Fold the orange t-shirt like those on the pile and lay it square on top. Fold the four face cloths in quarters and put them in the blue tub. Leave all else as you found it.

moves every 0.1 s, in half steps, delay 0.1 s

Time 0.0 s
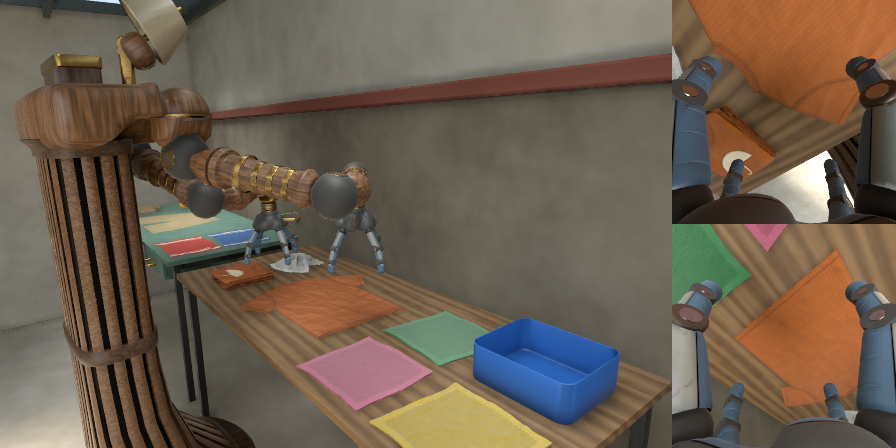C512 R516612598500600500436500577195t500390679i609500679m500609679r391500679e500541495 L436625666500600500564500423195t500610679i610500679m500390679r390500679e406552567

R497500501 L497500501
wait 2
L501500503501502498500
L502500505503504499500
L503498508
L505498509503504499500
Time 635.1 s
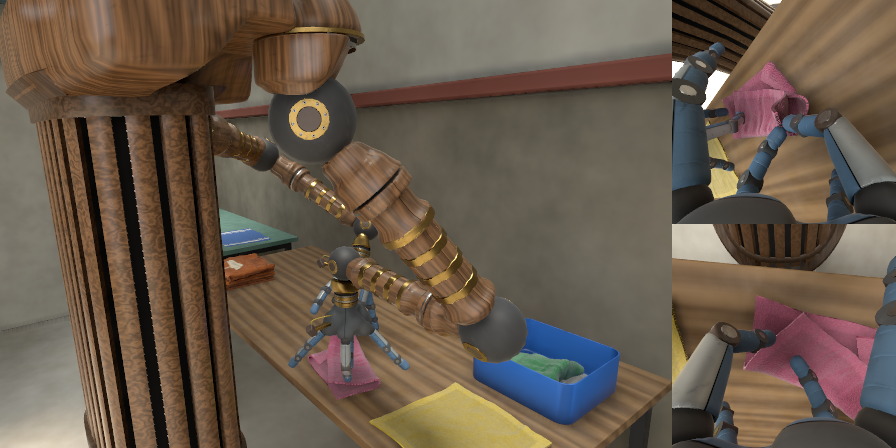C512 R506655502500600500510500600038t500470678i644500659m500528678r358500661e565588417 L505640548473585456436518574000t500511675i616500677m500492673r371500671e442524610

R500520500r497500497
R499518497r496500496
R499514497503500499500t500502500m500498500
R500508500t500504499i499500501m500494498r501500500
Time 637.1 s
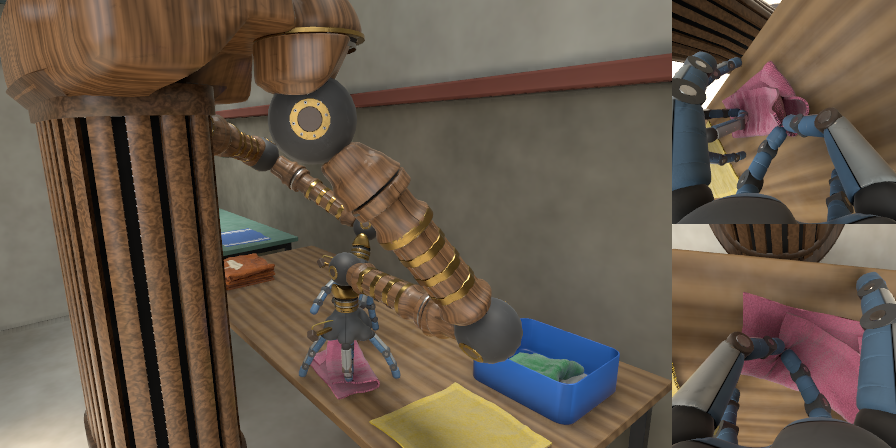C512 R506659506500600501510499600001t500488676i620500675m500508674r381500675e564589419 L505640548473585456436518574000t500511675i616500677m500492673r371500671e442524610

Ri503500498m500504503r495500498
Rt500498501i505500497m500504502r493500496
Rt500498501i512500493m500504502r487500492
Rt500497502i523500484r476500484
Rt500503498i517500488m500494497r483500489
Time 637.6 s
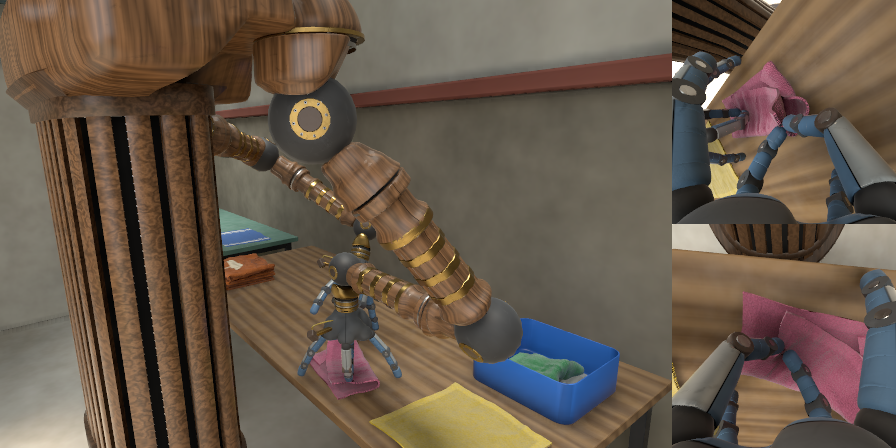C512 R506659506500600501510499600005t500487677i626500672m500512676r375500672e564589419 L505640548473585456436518574000t500511675i616500677m500492673r371500671e442524610

Rt500510494i503500498m500485491r497500498
Rt500513492i493500505m500481488
Rt500514492m500480486r508500506
Rt500514491i492500506m500479485r504500502
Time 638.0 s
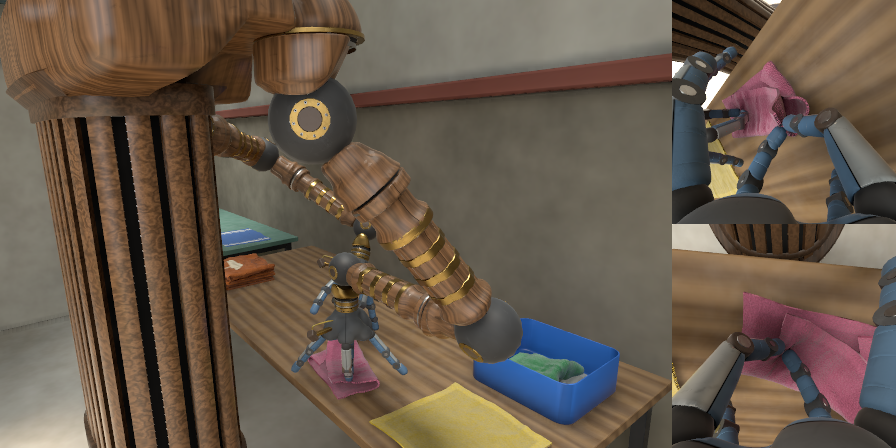C512 R506659506500600501510499600001t500489676i638500664m500509675r365500667e564589419 L505640548473585456436518574000t500511675i616500677m500492673r371500671e442524610

Rt500514491i492500505r501500501
Ri492500505
Ri493500505r498500499
Ri492500504
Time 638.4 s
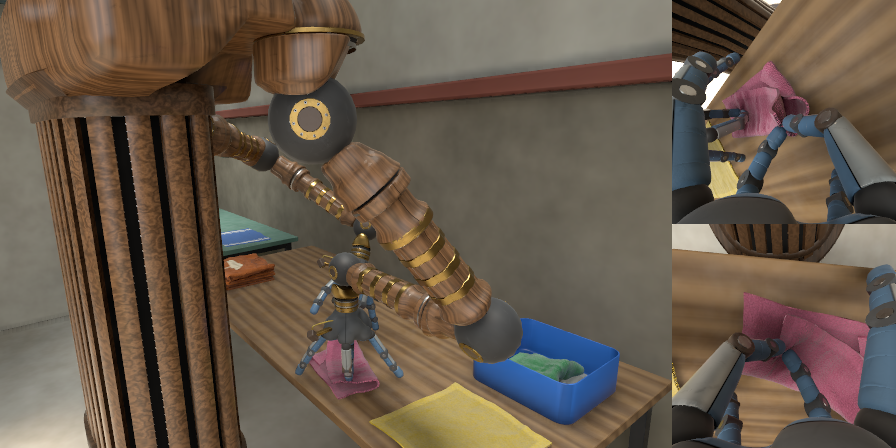C512 R506659506500600501510499600001t500489676i628500671m500509675r372500672e564589419 L505640548473585456436518574000t500511675i616500677m500492673r371500671e442524610

Ri495500503
Ri500500499
Ri498500501
hold
Ri495500502
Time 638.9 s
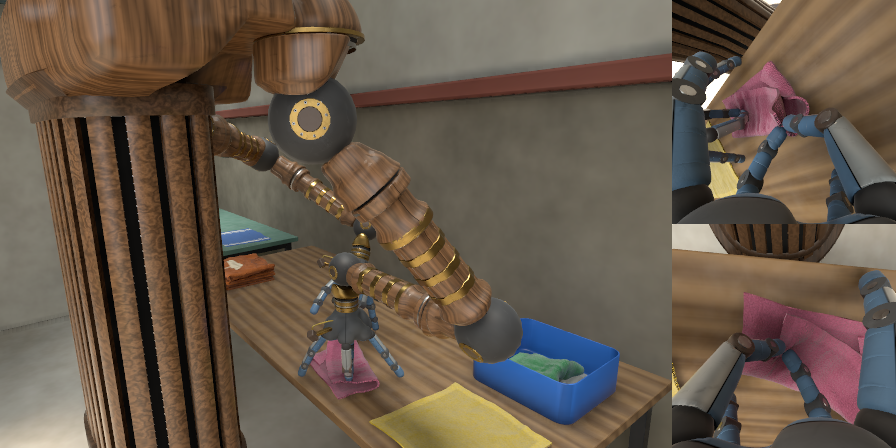C512 R506659506500600501510499600001t500489676i622500674m500509675r371500671e564589419 L505640548473585456436518574000t500511675i616500677m500492673r371500671e442524610

R501500498i497500501
R503492499500496504500 L498500499
R504484500498492508500i497500501 L500500500502502501500
R509478500497490510500 L500498500502504501500
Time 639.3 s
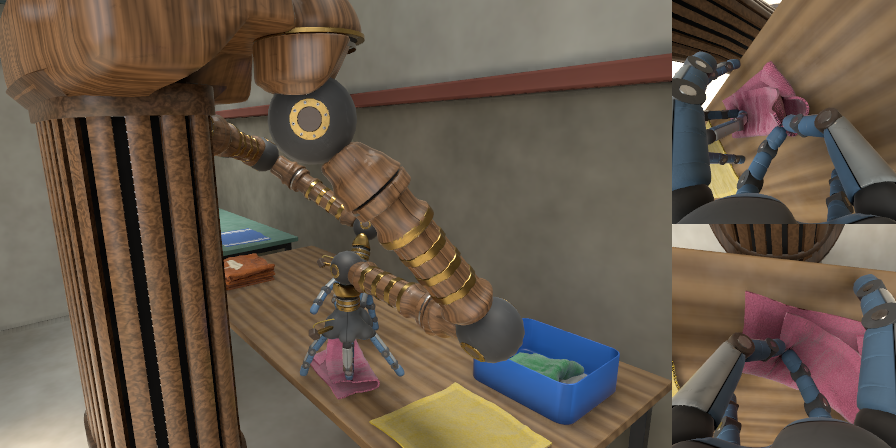C512 R506657506498600501508499600001t500489676i618500676m500509675r371500671e564588418 L504640548473585456436518574000t500511675i616500677m500492673r371500671e442524610

R511476501498490513500 L500498500503504499500
R513474502498488513500 L500498500504504500500
R515472501497486514500 L500498500504506502500
R520472501497484516500 L499498502504506502500
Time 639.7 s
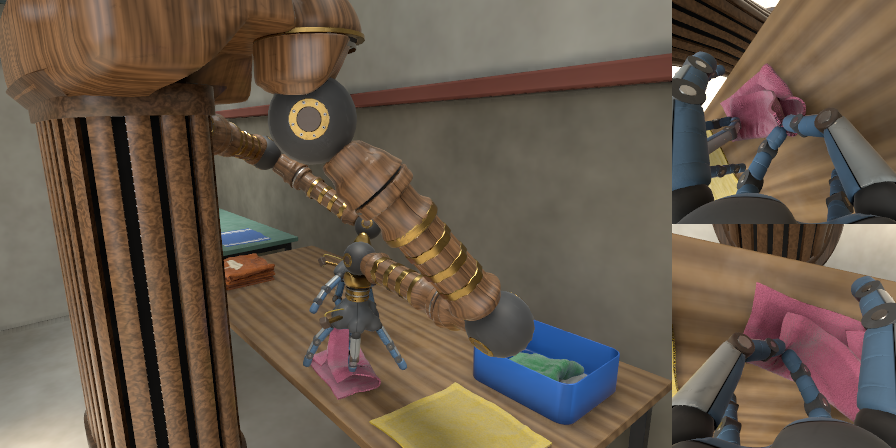C512 R509652506489599498499502600001t500489676i615500677m500509675r371500671e568585417 L505640548471586459438516577000t500512675i616500677m500492673r371500671e444522610

R517478502496486513500 L500500500504504500500
R509488500 L500500500
hold
hold
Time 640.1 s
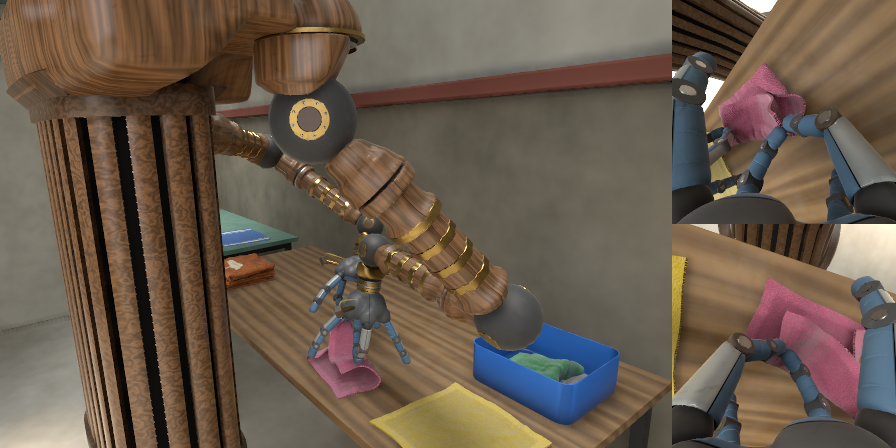C512 R512648506482598495491503600001t500489676i615500677m500509675r371500671e571582417 L505639549469587461440514579000t500512675i616500677m499492673r371500671e446521609

hold
hold
hold
L500502496
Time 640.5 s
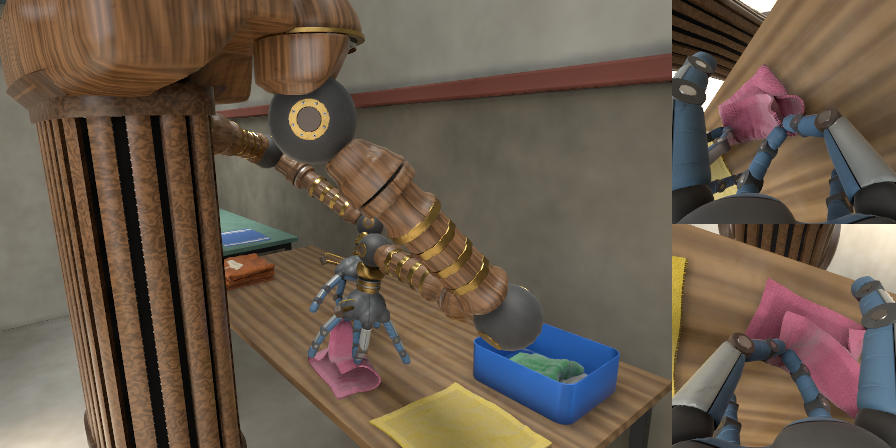C512 R511648506482598495491503600001t500489676i615500677m500509675r371500671e571582417 L505639549470587461440514579000t500512675i616500677m499492673r371500671e446521609

Le510496498
hold
hold
hold
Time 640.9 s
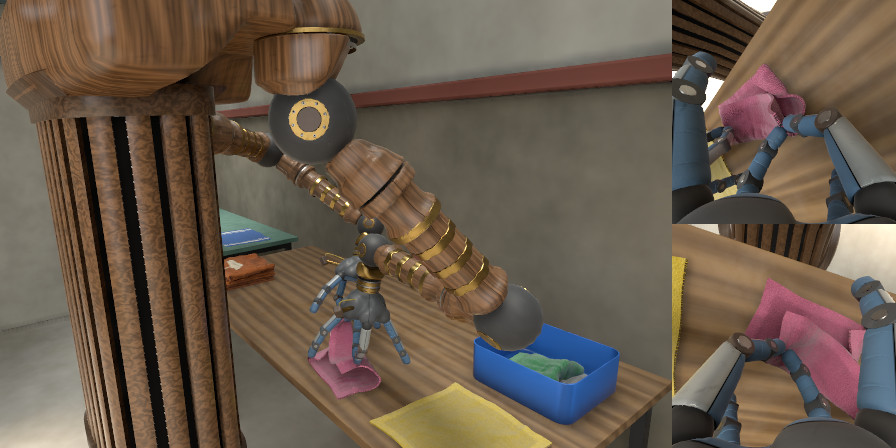C512 R511648506482598495491503600001t500489676i615500677m500509675r371500671e571582417 L505640549469587461440514579000t500512675i616500677m499492673r371500671e447520609

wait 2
R501498498501498503500 L500498500
R501494498499494506500 L502496501502502501500
R505492498498492508500 L505496503
R509490500498490508500 L507496504502502501500
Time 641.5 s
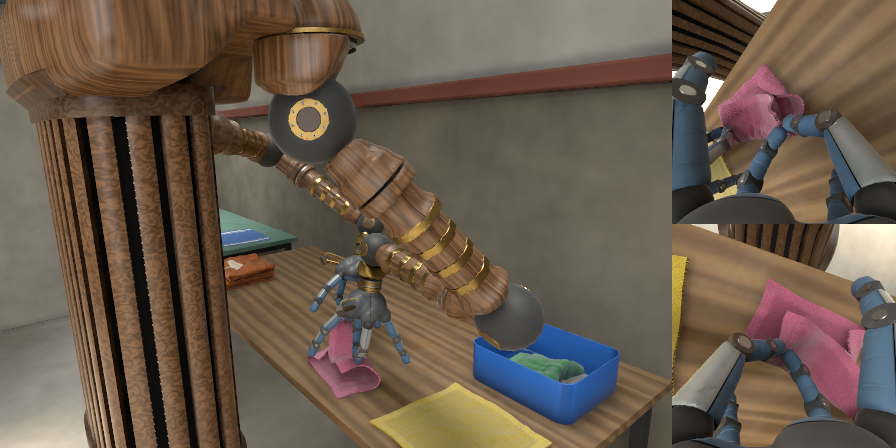C512 R511647506480598494489503599001t500489676i615500677m500509675r371500671e571582417 L505639549469587462440514579000t500512675i616500677m499492673r371500671e447520609

R513488500497490510500 L505494503502504501500
R515486501497488512500 L505492503504504500500
R519482502496488513500 L506492505504504500500
R522480504497488514500 L506492505502504501500
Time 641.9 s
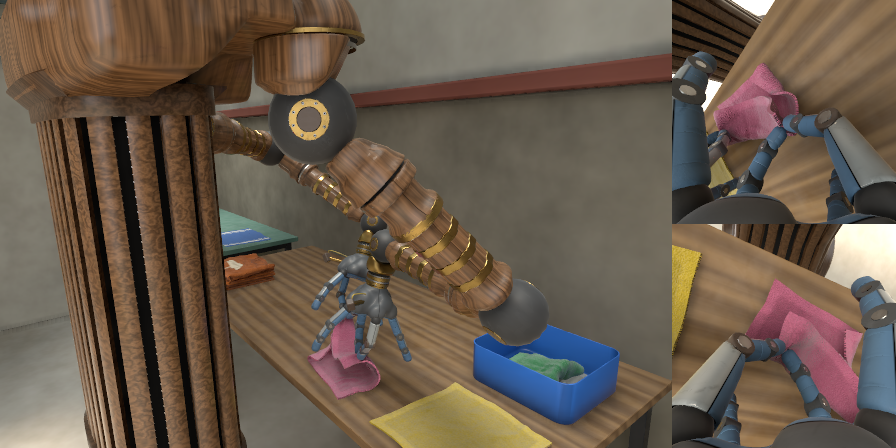C512 R514644506474596491481504598001t500489676i615500677m500509675r371500671e574580417 L507638550468588464442512581000t500512675i616500677m499492673r371500671e449519609

R526480506498488513500 L506492505502504501500
R529480505497486512500 L508492506504504500500
R529480505497488512500e519478516 L508492506
R528482507497490510500 L507492504502502501500
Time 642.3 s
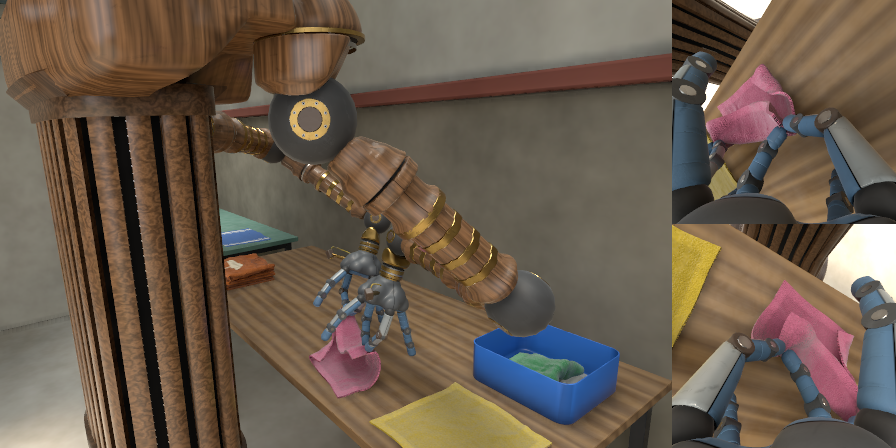C512 R519639508465593485471504596001t500489676i615500677m499509675r371500671e577577419 L508636552466588467445510583000t500512675i616500677m499492673r371500671e452517608

R528482507499494506500 L505494503502504501500
R530482508 L505494503
R528486507 L505494503502502501500
R523490507 L504496502502502501500
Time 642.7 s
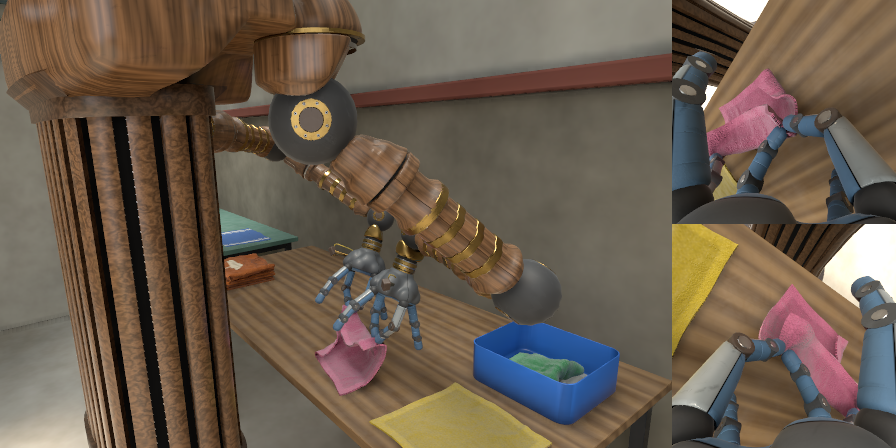C512 R526635509461590483466504594001t500489676i615500677m499509675r371500671e580573421 L510634553465588469446509584000t500512675i616500677m499492673r371500671e453516608

R513494504
hold
hold
R499500497
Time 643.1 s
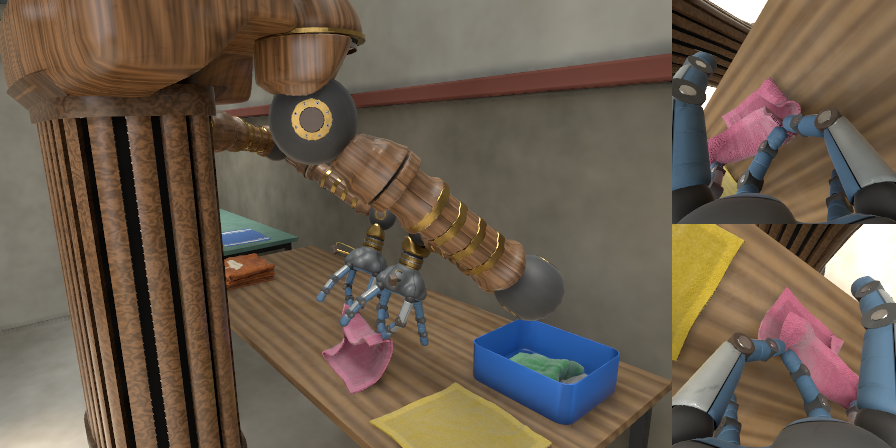C512 R529633511461590483466504594001t500489676i615500677m499509675r371500671e581572422 L511634553465588470447508584000t500512675i616500677m499492673r371500671e454515608

hold
hold
hold
R497492501500498500500 L496492500
R496482500 L493482501503500499500
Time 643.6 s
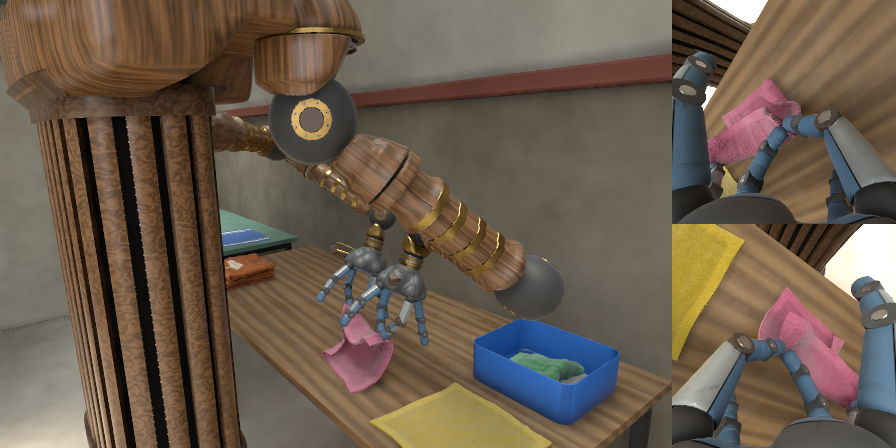C512 R529633511461591483466504594001t500489676i615500677m499509675r371500671e581572422 L511634553465588470447508584000t500512675i616500677m499492673r371500671e454515608

R495476502500496500500 L491474500503498499500e496474505
R494474504 L488470501
R492470507500496500500 L486468502502498501500
R489468508500494500500 L485466504
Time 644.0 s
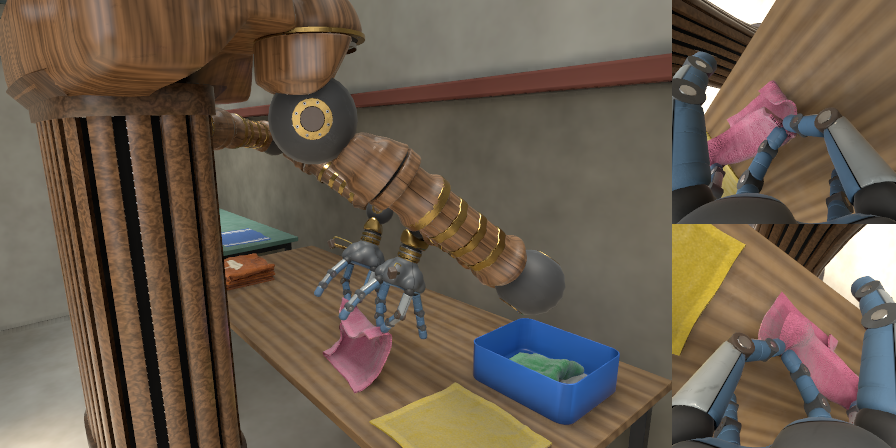C512 R529628511462591482464504593001t500489676i615500677m499509675r371500671e582570424 L509628554465589470446507584000t500512675i616500677m499492673r371500671e452510609

R489466508500494500500e511480523 L482466505
R487466509502494501500e521464526 L479466506502498501500
R485468513502494501500e528452529 L478466505
R485470513500494500500e520462532 L475468506502498501500
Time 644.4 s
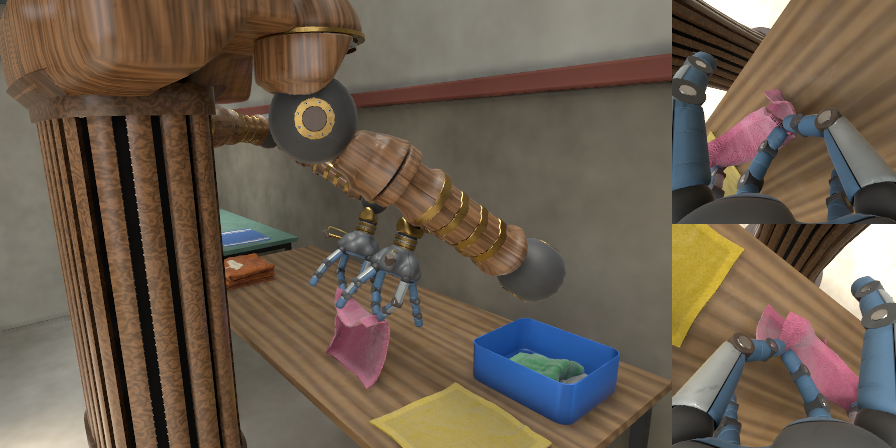C512 R526621513463591480460503592001t500489676i615500677m499509675r371500671e585565429 L505621555466589471445506583000t500512675i616500677m499492673r371500671e448504611

R482472514500494500500e507478532 L473472509502498501500
R479474516502492501500 L471476510502498501500
R478478518502492501500 L467478513502498501500e473474505
R475478519499492502500e496490536 L465478512504498502500e473472505
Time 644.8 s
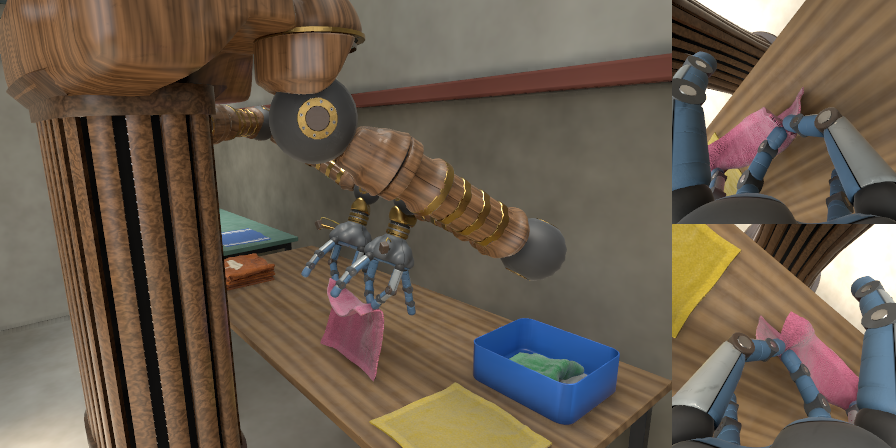C512 R523614517464591479455503589001t500489676i615500677m499509675r371500671e587559436 L500614557466590472444504583000t500512675i616500677m499492673r371500671e441498612

R473480518499492502500e493486537 L463478513e469474505
R472480520502494501500 L463480516502498501500e464478505
R470486521502494501500 L461486517502496501500e462482504
R469484523502494501500 L463486517e465478503
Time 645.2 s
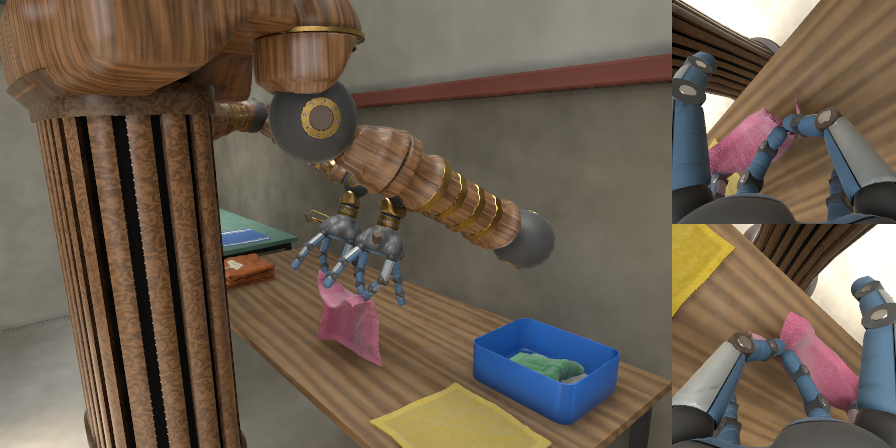C512 R517610521464590477450502587001t500489676i615500677m499509675r371500671e586557444 L492610561466590473443502582000t500512675i616500677m500492673r371500671e434492614

R470488521500494500500 L463488516502498501500
R471492519500494500500 L463492516
R472492520502494501500 L466494515502500501500
R473494518 L470494512502498501500
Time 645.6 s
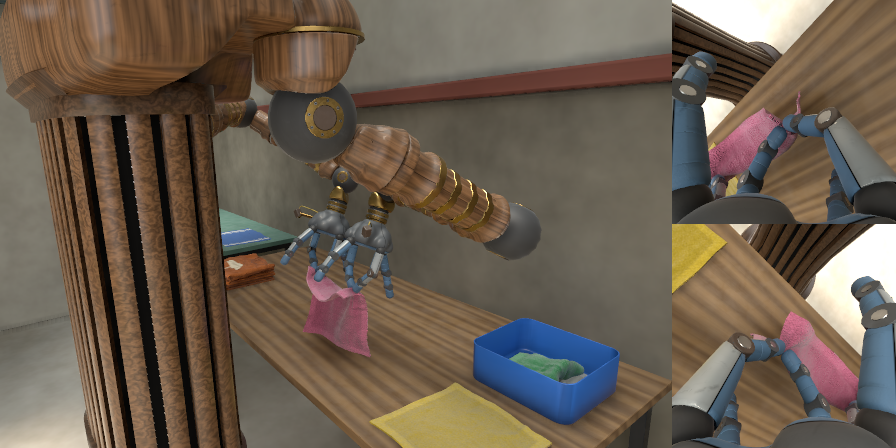C512 R511607526465590475446502584001t500489676i615500677m499509675r371500671e583555452 L484607565466590474441501581000t500512675i616500677m500492673r371500671e425488614

R478498514502496501500 L473496509
R482498509 L479498507502500501500
R488498505 L488500503
L496500500
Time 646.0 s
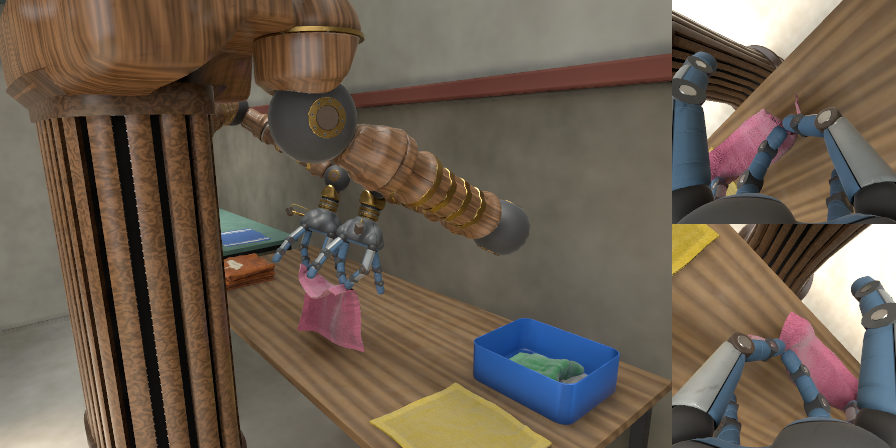C512 R506606530466590475443501582001t500489676i615500677m499509675r371500671e581554458 L478606567466591474441501580000t500512675i616500677m500492673r371500671e419486614

hold
hold
hold
hold
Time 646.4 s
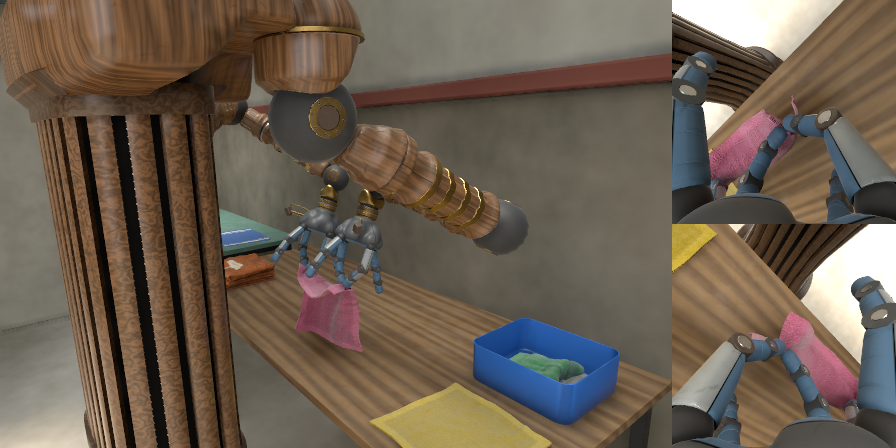C512 R505606530465590475444501583001t500489676i615500677m499509675r371500671e581554458 L478606568466591475441500580000t500512675i616500677m500492673r371500671e419486614

R500502496
hold
hold
hold
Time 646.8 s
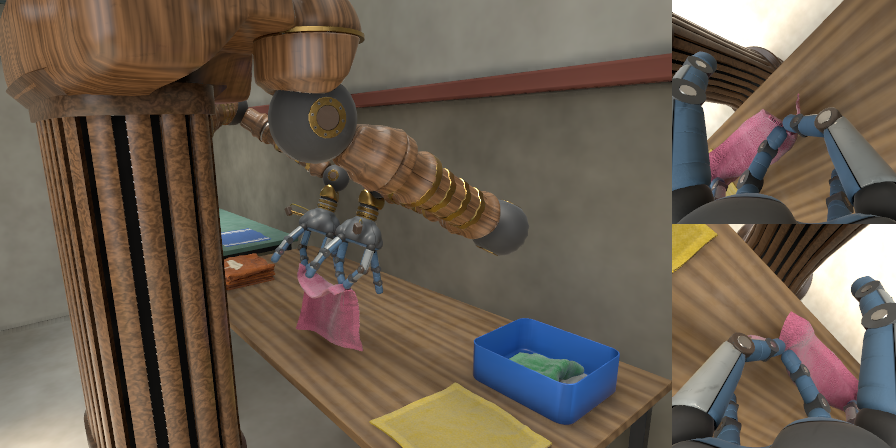C512 R505606530465590475444501583001t500489676i615500677m499509675r371500671e581554458 L478606568466591475441500581000t500512675i616500677m500492673r371500671e419486614

hold
hold
hold
hold
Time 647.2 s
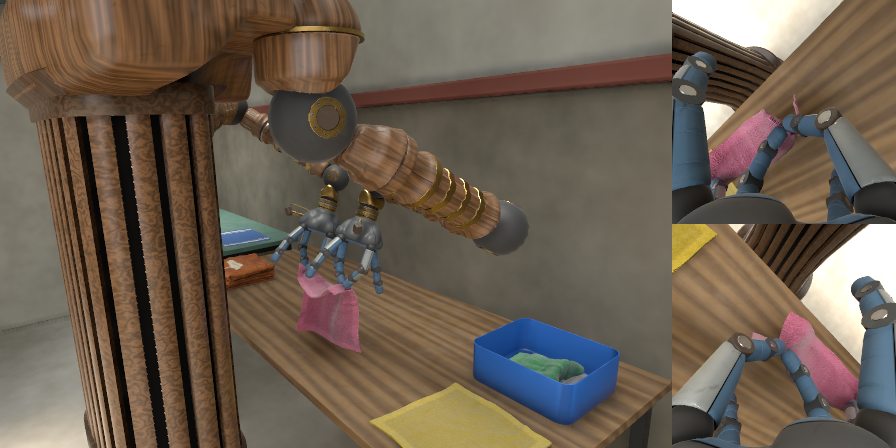C512 R505606530465590475444501583001t500489676i615500677m499509675r371500671e581554458 L478606568466591475441500581000t500512675i616500677m500492673r371500671e419486614

hold
hold
hold
hold
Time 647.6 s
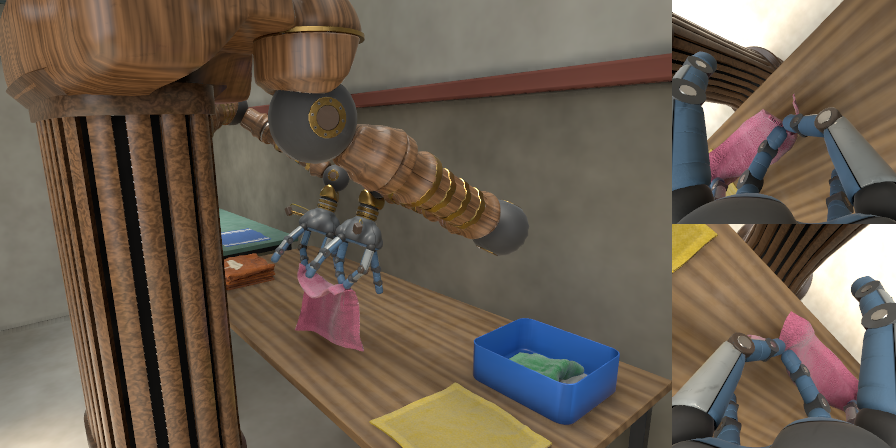C512 R505606530465590475444501583001t500489676i615500677m499509675r371500671e581554458 L478606568466591475441500581000t500512675i616500677m500492673r371500671e419486614

hold
hold
hold
hold
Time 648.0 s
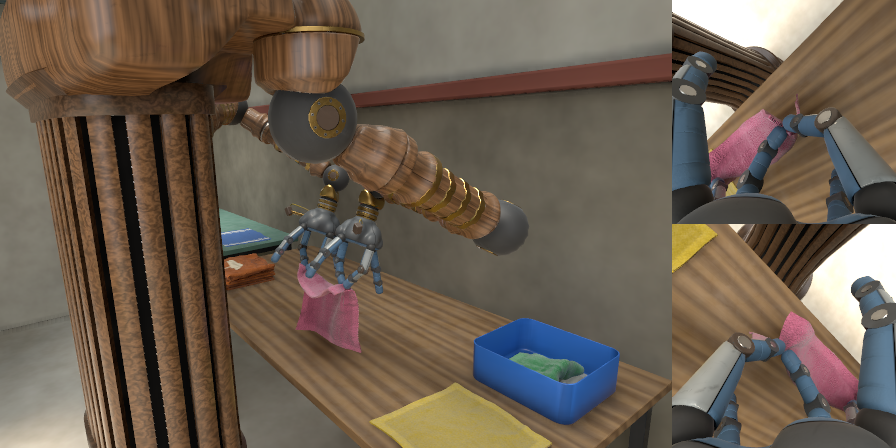C512 R505606530465590475444501583001t500489676i615500677m499509675r371500671e581554458 L478606568466591475441500581000t500512675i616500677m500492673r371500671e419486614

hold
hold
hold
hold
